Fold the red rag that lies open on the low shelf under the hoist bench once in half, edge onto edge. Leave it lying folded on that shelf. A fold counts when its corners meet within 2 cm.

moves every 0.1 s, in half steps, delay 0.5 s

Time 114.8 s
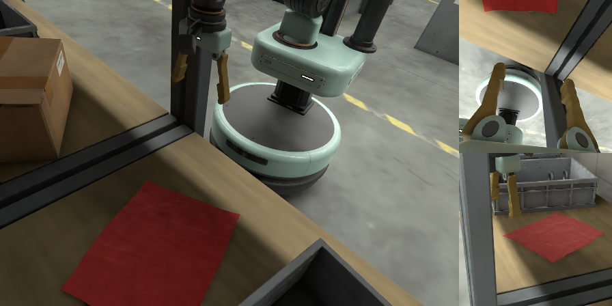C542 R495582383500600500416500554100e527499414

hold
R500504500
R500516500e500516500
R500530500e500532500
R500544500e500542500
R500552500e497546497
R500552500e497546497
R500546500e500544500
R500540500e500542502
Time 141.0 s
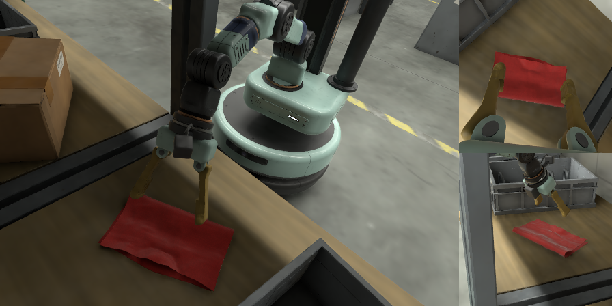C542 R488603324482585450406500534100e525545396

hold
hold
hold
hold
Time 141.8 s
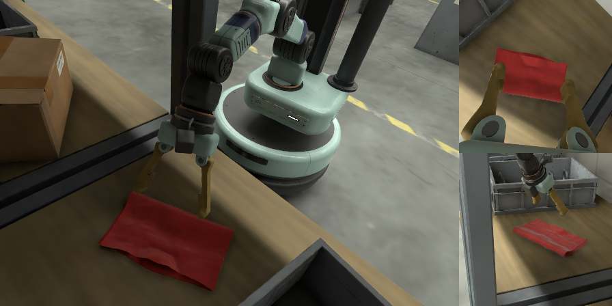C542 R489603326482586452406500534100e526544397

hold
hold
hold
hold
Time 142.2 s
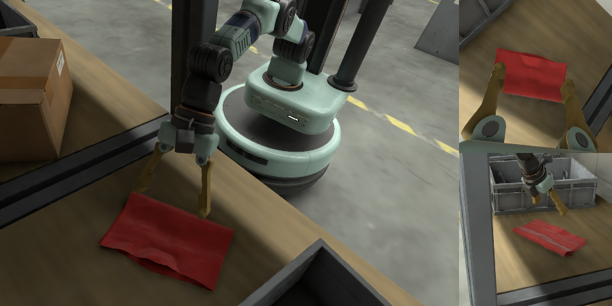C542 R489603326482586452406500534100e526544397

done
